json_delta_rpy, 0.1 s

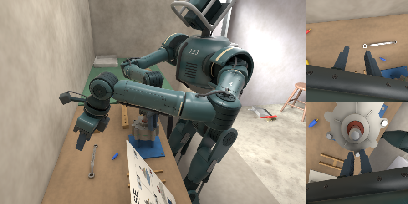R 338 137 139, -1 0 -100, -91 -41 1, 15. L 615 253 221, 35 -23 -91, -53 -85 1, 38. Base. Camera 606 782 598, -34 -83 -44, -93 37 2

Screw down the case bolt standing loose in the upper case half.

{"right": {"position": {"x": -0.7, "y": -0.1, "z": 0.0}, "rotation": {"roll": 0.0, "pitch": -0.2, "yaw": 5.5}}}
